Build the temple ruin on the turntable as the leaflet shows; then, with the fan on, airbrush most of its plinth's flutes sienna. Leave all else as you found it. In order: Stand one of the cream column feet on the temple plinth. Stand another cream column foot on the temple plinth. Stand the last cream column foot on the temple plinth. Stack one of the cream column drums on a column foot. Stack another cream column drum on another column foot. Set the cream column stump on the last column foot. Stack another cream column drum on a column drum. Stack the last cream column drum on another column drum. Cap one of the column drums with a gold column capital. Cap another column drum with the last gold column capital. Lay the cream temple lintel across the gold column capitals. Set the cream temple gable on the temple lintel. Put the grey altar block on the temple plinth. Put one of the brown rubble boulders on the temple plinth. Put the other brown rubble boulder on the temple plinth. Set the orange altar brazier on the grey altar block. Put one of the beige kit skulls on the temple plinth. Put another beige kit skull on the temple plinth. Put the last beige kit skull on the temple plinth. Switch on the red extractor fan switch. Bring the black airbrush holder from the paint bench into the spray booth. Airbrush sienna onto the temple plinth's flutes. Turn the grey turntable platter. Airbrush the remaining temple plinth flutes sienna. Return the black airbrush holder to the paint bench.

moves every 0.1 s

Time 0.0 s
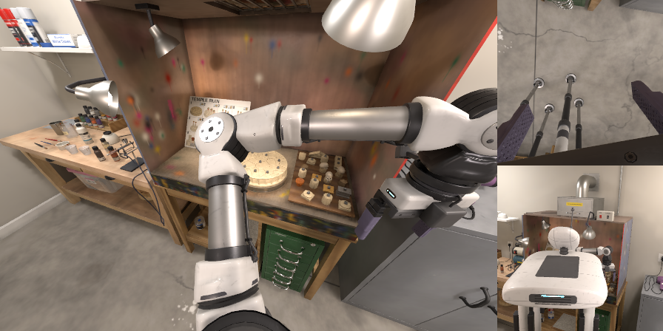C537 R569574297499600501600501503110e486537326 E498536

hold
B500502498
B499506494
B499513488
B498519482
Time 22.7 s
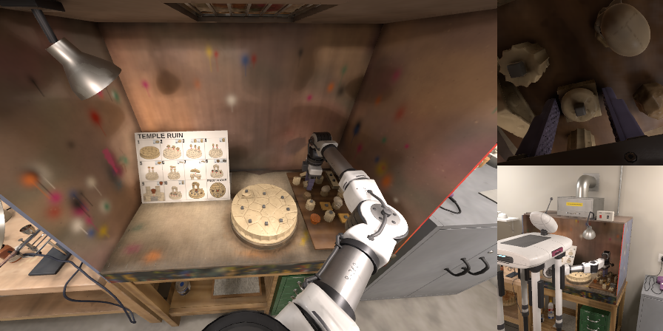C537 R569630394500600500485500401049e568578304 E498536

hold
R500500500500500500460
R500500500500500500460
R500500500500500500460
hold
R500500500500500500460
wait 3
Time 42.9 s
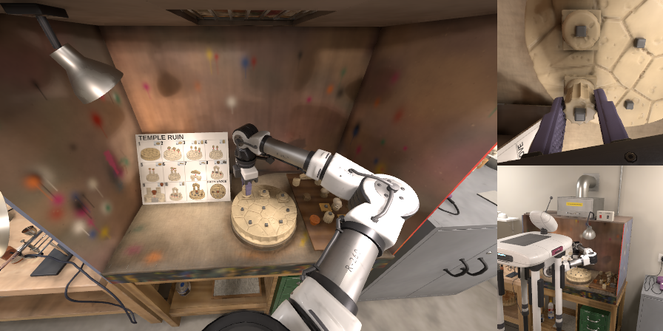C537 R497612367500600501532501405031e564560306 E498536

R500501501500500500510
R500501501500500500506
R500501500
hold
hold
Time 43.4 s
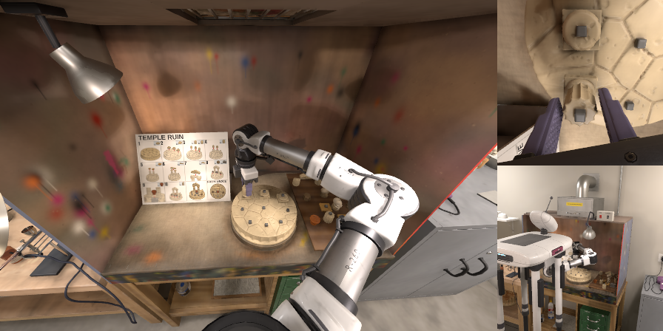C537 R497612367500600501532501405037e564560306 E498536

hold
R500498500
R500489500
R502479500500499500500
R512474497500494500500
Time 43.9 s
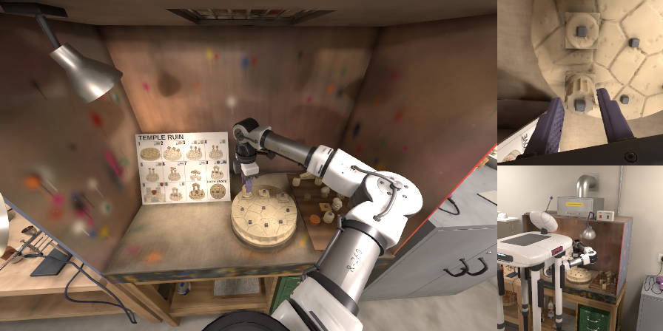C537 R498606367500600501534501406037e564558305 E498536

R525475494500489500500
R538484491499486500500
R548494489499484500504
R552502488500483500500
R553505488500483500500
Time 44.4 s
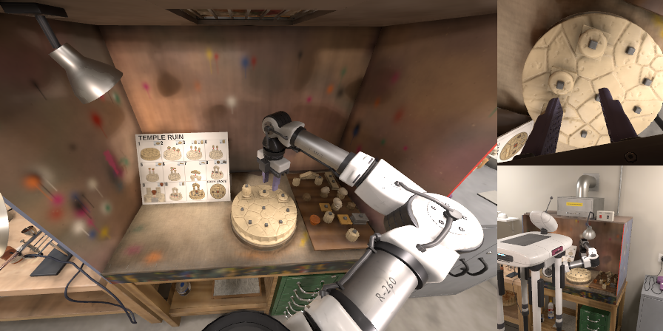C537 R522601361500600501559501419041e574559291 E498536

R553508487499483500500e519499463
R553511487499483500500e517498462
R552512487500483500500
R551513488500482500500
R552515488500482500500
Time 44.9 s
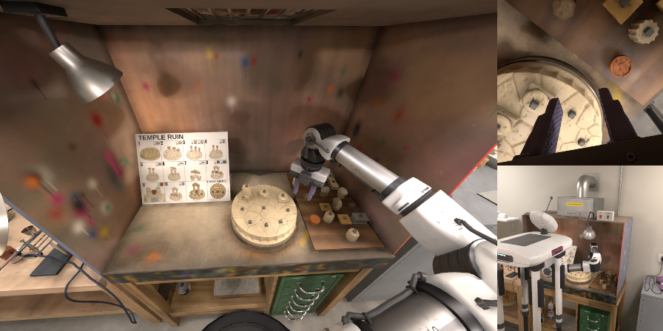C537 R550607354499600500582501443041e583562272 E498536

R551516488500483500500
R549517488500484499500
R546517489500484499500
R535514492500487500500
R523511494500492500500
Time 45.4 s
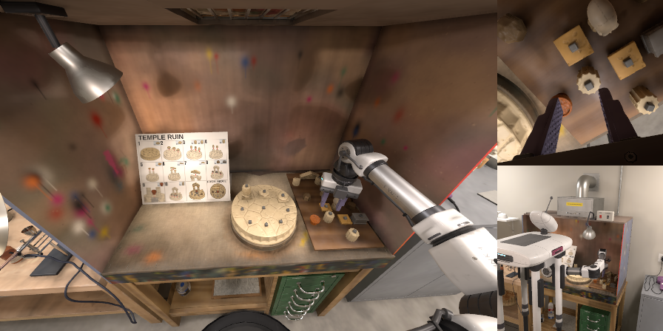C537 R573616348499600500595501468041e587570260 E498536

R511506497500496499500
hold
hold
hold
R500508500
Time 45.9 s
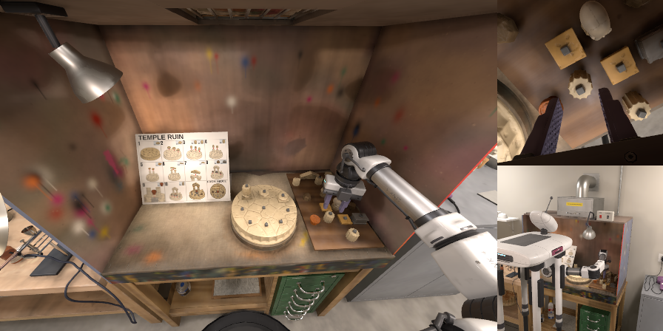C537 R575617348500600500595500470041e587570259 E498536

R500517500500499500500
R500524500
R500526500
R500520500
R500514500
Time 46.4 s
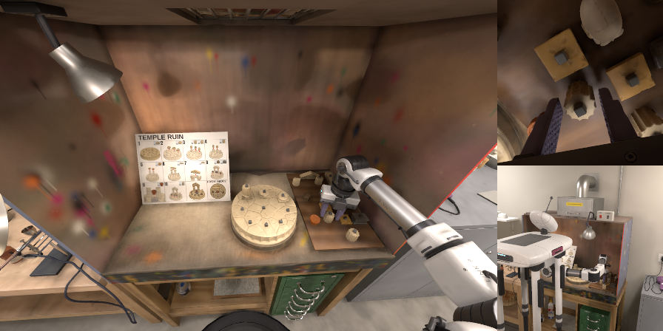C537 R575628348500600500596500471041e587576259 E498536

R500507500
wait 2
R500500500500500500460
R500500500500500500460
R500500500500500500460
hold
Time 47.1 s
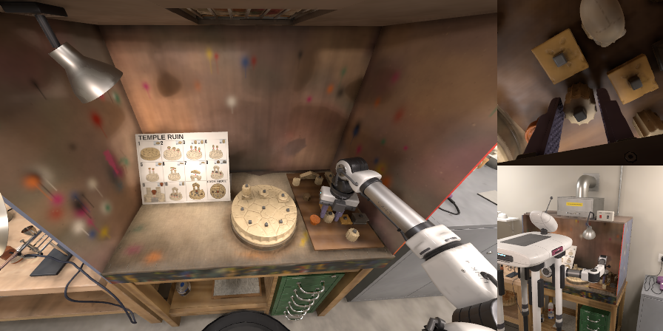C537 R575630348500600500596500471033e587577258 E498536

R500500500500500500463
hold
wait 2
R499491500500502500500
R496481501500506500500
R487471505500515500500
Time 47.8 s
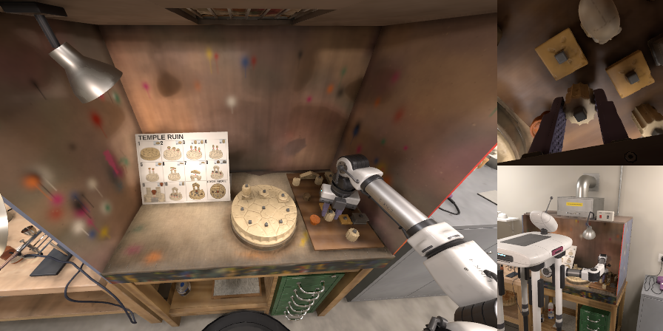C537 R575626348500600500594500467032e587575259 E498536

R477467508500524500500
R468469511500528500500
R461473513500529500500
R458477514499530500500
R457481515499530500500
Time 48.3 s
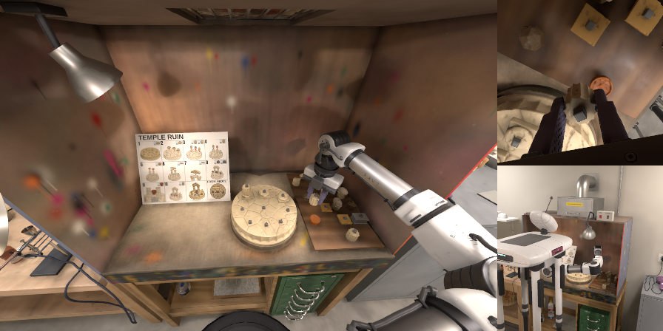C537 R557610354500600500566500425032e584564269 E498536

R455483515500530500500
R454485515500530500500
R454486515500530500500
R455488516500530500500
R456490515500529500500
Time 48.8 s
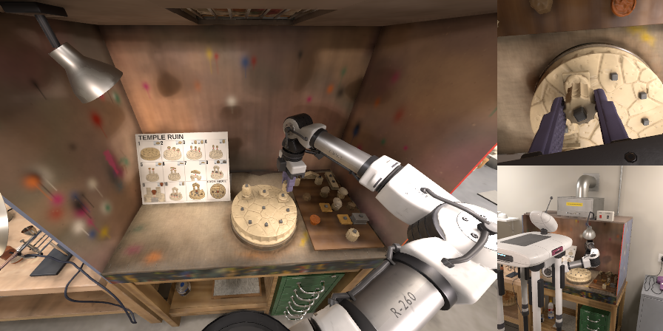C537 R532602362500600499515499401032e576555285 E498536

R459493514501527500500
R468496511501521500500
R479497507500513501500
R490498503500506501500
hold
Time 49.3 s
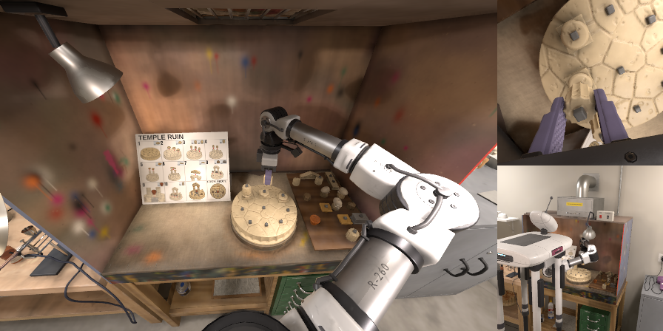C537 R517600367500600499482499402032e569551294 E498536

R500500500
hold
R499502501
R497508501501500500500
R494515502
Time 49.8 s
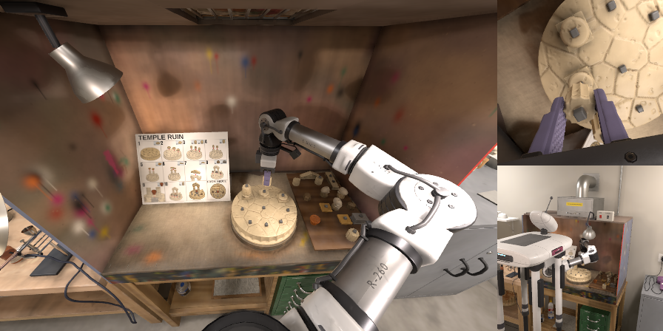C537 R516602368500600501482500402032e569551295 E498536

R494519501501500500500
R496519501
R499515500
R500511499
R500510499
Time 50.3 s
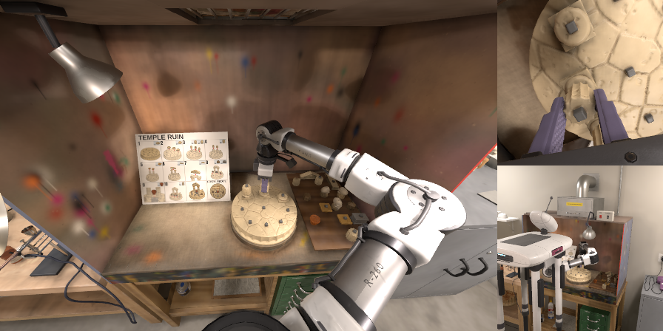C537 R515610368500600501482501402032e570555296 E498536

R500510500
R500507500
hold
hold
R500502500
R500501500500500500510
R500501500500500500506
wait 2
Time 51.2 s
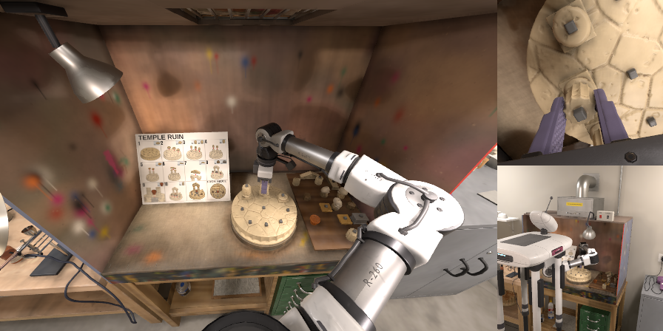C537 R515612368500600501482501402032e570556296 E498536

hold
hold
R501498500
R500489500
R501478501500499500500
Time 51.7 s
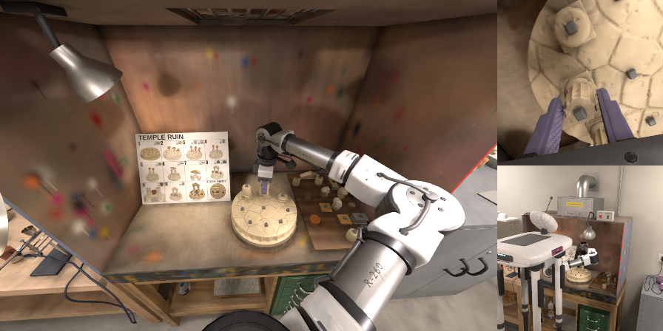C537 R515610368500600501482501402038e570555296 E498536

R505471504500494499500
R511472508500489498500
R521484515500483496500
R532500522500478495504
R538513527500475495500
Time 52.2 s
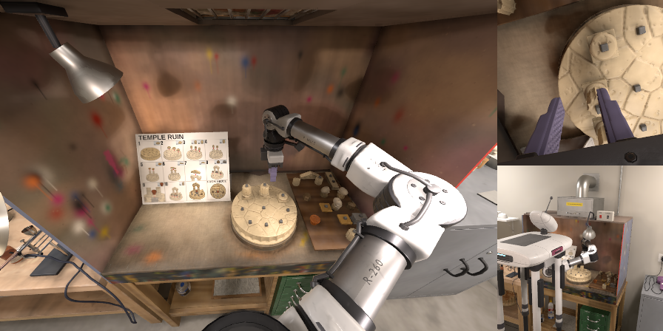C537 R524600374504600502507501400038e568552297 E498536

R540519529500473495500
R541522530501472494500
R540524530503472494500
R540524530504472495500
R538521528503474495500
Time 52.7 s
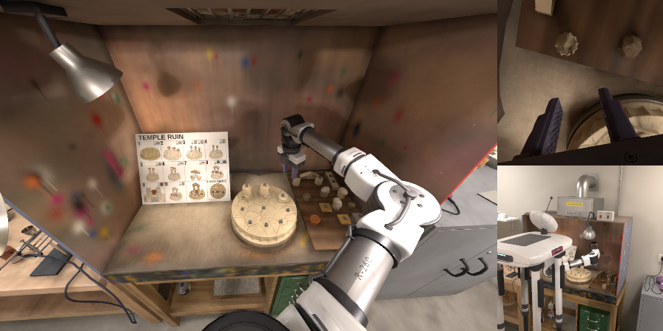C537 R546612390512599509556501417042e568560300 E498536

R530514522503480496500
R519508516503486497500
R510504509502493498500
hold
hold
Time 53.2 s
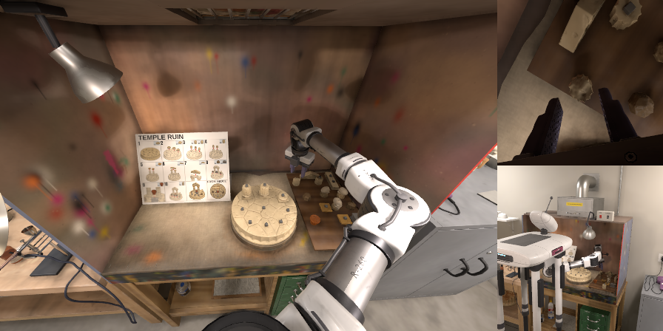C537 R555616398514598514573500432042e568564302 E498536

R500500500500500500500
hold
hold
R501507501501505500500
R503516503501510500500
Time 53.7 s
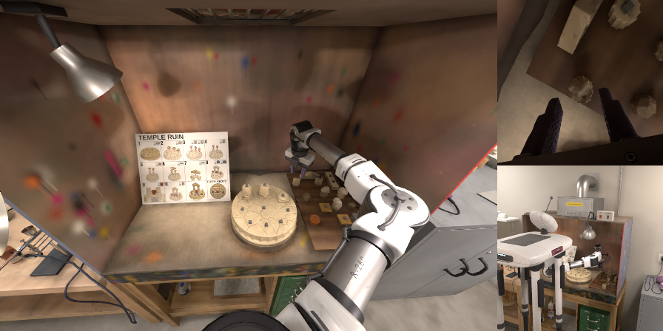C537 R556618398515598514569500428042e568564302 E498536

R503525503501509500500
R501528501500506500500
R501524500500503500500
R500516500
R500508500
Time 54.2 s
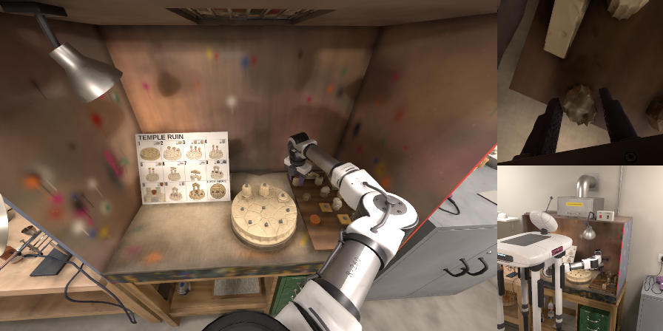C537 R557629399515598513563501423042e568570303 E498536

hold
hold
R500500500500500500460
R500500500500500500460
R500500500500500500460
R500500500500500500468
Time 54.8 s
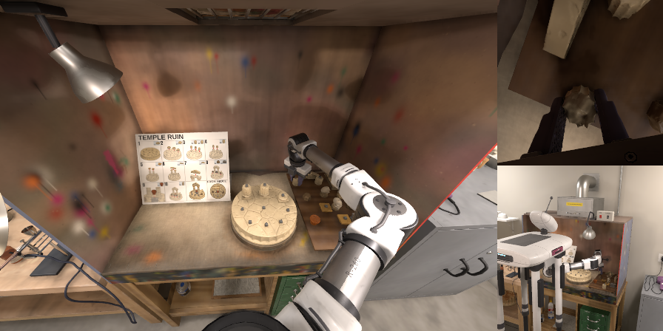C537 R557630399515598513564501423032e568570303 E498536

hold
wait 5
R500493500500501500500
R500487499500504500500
R500485498500512500500
R499485497500521500500
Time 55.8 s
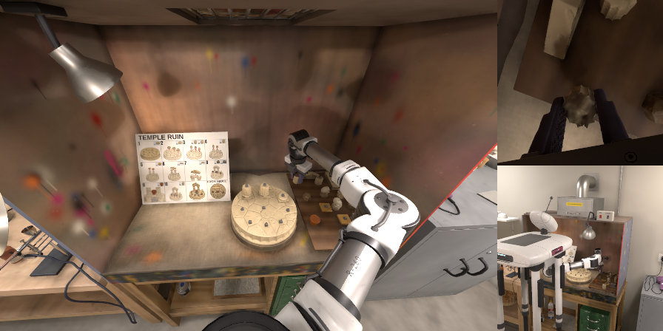C537 R557626398516598512557501418032e567568303 E498536

R498484495500527500500
R496484492500530499500
R495484490500531499500
R494485489499532500500
R494485488499532500500
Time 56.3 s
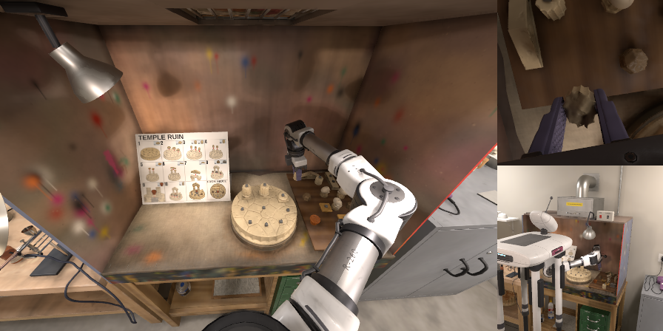C537 R554617394521598501504501400032e564562306 E498536

R492487487500532500500
R492488486500532500500
R491488485500532500500
R491489485500532500500
R491490485500532500500e502498497
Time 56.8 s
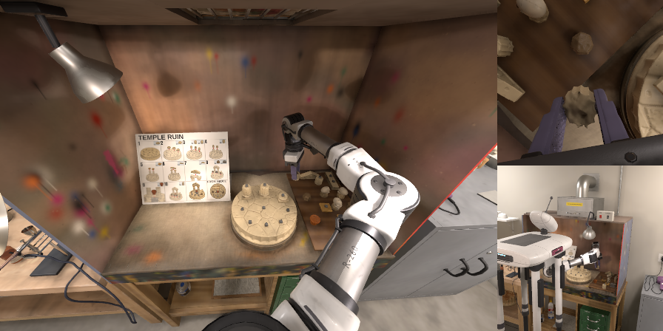C537 R550611386517598490446501416032e563558305 E498536

R490490485500532500500e501492497
R490491485499532500500e499484495
R490491485499532500500e500485493
R489491485500532500500
R489492485500532500500
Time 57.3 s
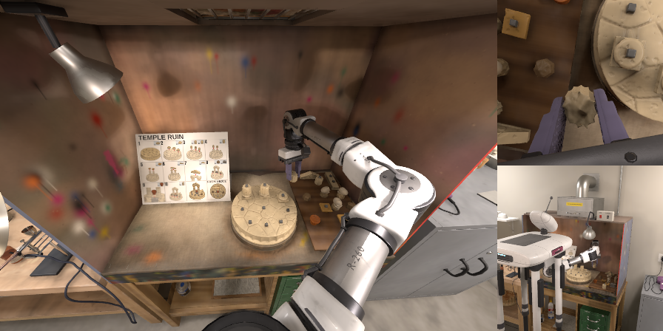C537 R544606378508598482408500462032e564552302 E498536

R489492485500532500500
R489493485500532500500
R489494485500532500500
R489494485500532500500
R489494485500531500500e510499485
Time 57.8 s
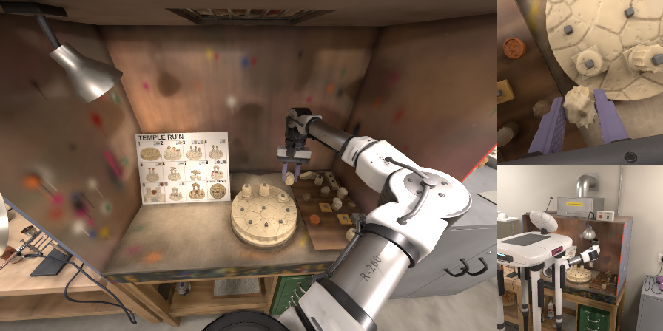C537 R538602369496598481402501522032e568548295 E498536

R489495485500531500500
R489497486500529501500
R492497490500522500500
R495498493499515500500
R497499497499508500500
